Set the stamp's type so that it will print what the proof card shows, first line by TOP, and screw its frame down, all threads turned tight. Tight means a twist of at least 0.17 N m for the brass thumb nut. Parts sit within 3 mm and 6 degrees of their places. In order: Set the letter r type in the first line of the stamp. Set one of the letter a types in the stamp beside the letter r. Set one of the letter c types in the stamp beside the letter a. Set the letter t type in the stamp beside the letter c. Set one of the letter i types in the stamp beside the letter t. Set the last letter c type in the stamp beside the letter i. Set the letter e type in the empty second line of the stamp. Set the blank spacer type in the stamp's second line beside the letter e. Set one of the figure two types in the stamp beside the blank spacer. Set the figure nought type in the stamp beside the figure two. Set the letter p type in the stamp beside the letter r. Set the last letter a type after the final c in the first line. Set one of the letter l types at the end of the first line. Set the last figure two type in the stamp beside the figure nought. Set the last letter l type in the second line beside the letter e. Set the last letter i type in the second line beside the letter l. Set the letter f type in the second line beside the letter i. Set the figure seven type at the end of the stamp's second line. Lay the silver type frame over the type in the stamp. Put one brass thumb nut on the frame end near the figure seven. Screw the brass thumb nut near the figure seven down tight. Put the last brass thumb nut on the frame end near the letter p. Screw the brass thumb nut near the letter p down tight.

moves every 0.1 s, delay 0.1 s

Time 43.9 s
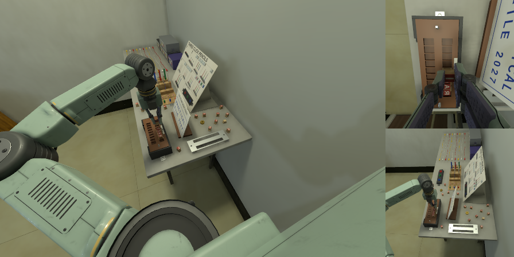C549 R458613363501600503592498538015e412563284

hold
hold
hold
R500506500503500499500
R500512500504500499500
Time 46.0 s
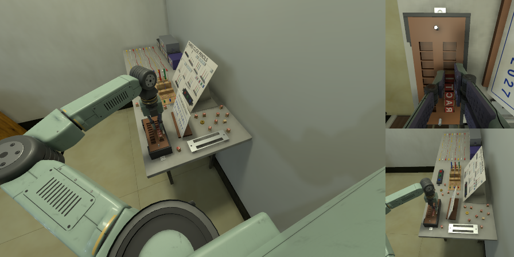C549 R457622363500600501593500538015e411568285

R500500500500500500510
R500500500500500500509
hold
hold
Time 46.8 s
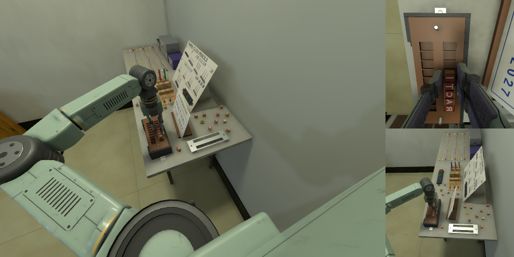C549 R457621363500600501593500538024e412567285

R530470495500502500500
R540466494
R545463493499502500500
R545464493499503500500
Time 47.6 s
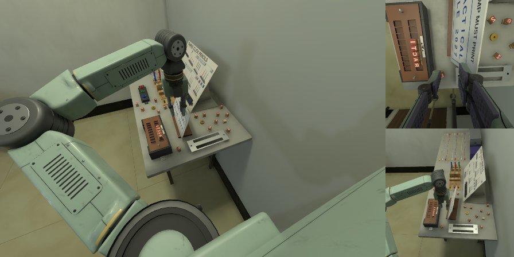C549 R486595359499600501595500532030e422551297

R539498495500503499500
R541505497
R538511502500502500500
R536520511500504500500
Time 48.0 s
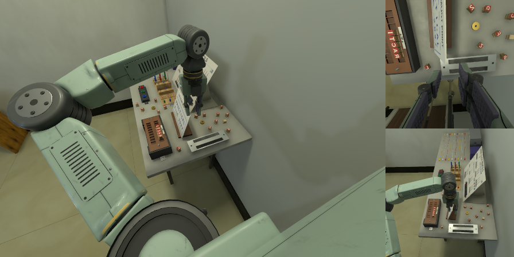C549 R502593357500600500596500529030e430549305

R535527519500505499500
R529528521500504499500
R523525523500504500500
R522526529500504500500
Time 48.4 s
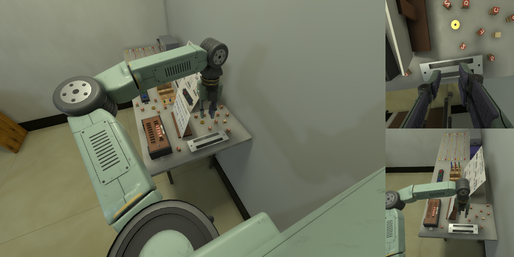C549 R517603363500600500597500523030e441552316

R525530537501504499500
R526532544501504499500
R525531548501504500500
R523529549501504500500
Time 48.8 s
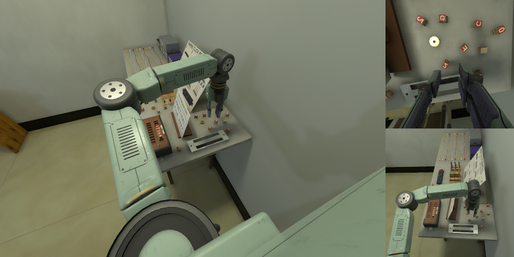C549 R527615378500600499599500517030e454559326

R521527547501504500500
R516521537501503500500
R511514526
R505506515
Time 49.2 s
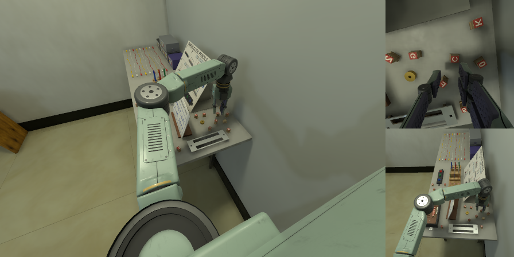C549 R536627397500600498599501512030e472566334

hold
R499500501
hold
R500501501
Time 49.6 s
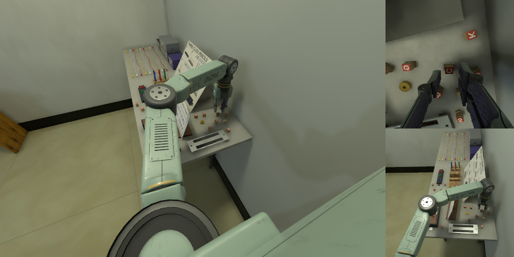C549 R537628401500600500599500511030e476568335

R500507501
R499513501
R499516501
R499515501501500499500
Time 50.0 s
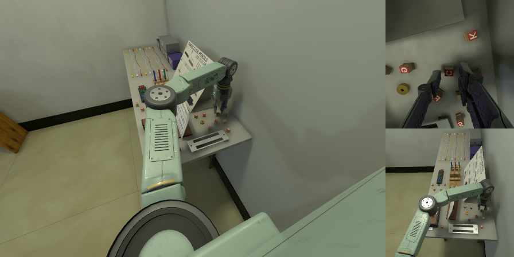C549 R537631401500600500599500512030e476569335

R500509500
hold
hold
R500500500500500500470
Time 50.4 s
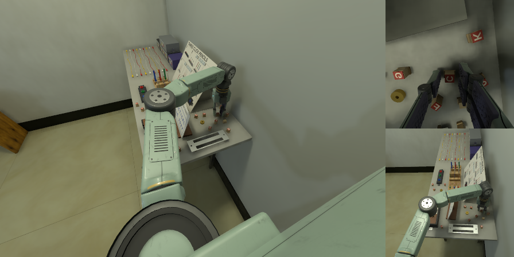C549 R537635401501600500599499512030e475571335

hold
hold
hold
hold
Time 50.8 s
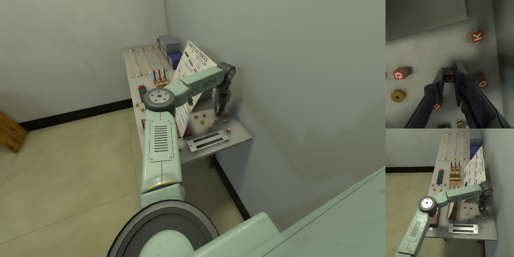C549 R537635401501600500599499512016e475571335

hold
hold
hold
hold
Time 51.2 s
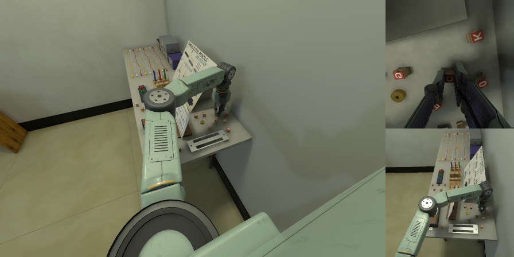C549 R537635401501600500599499512015e475571335

hold
R500489500
R500477499
R498468494
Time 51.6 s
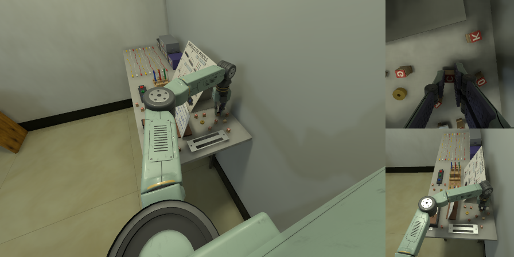C549 R537632401501600501599499512015e475570335

R495466485500499501500
R490469468500498500500e472484491
R485474451500497500500
R482477442500497500500
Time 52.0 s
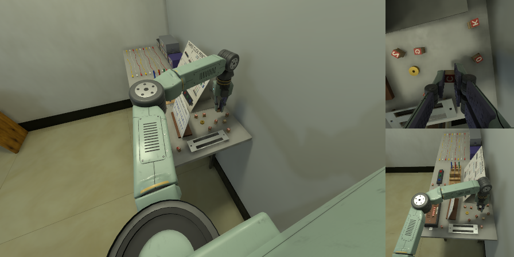C549 R534619391500600502599499514015e468563333

R482478440499497500500
R482478441498496500500
R480477441498496500500
R474475444499496500500
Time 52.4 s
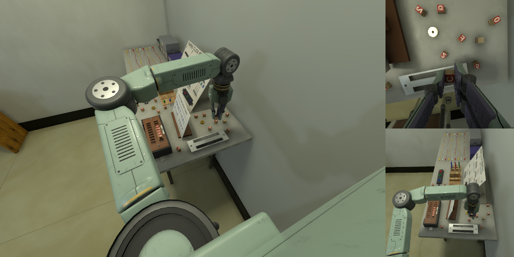C549 R526609366500600503598499519015e449556323

R468473450499496500500e462488467
R459471462499495500500
R451470475499495500500
R445469490499495500500
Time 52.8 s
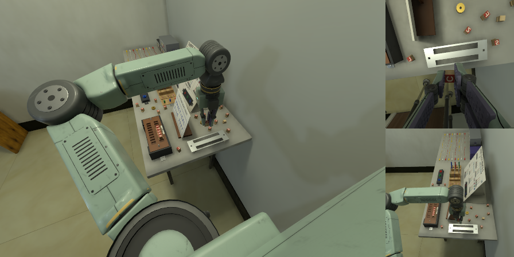C549 R511598347501600503597499525015e433550309

R444472504499496500500
R449477514499496500500
R456482518500497500500
R459484521501497501500e493503490
